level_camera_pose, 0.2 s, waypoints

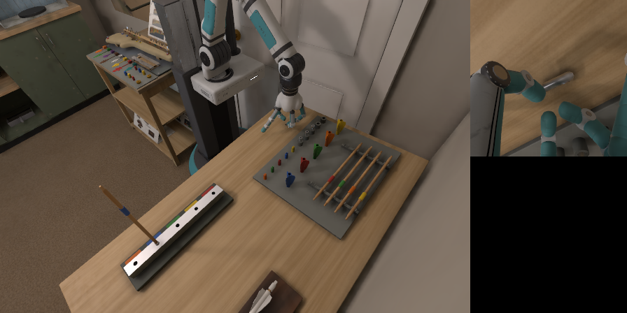R 142 692 753, 0 100 -1, 69 -1 -72, 22, tips 0 -19 132, 112 -36 130, 11 15 132, -11 15 132, -110 -36 132. Base. Camera 718, -9 76 64, 99 11 0
R536673438500600499569499428022t500500500i500500500m500500500r500500500l500500500 B500500500

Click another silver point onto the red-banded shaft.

R538678442497600498560500420022i501500499m501501500l497499497
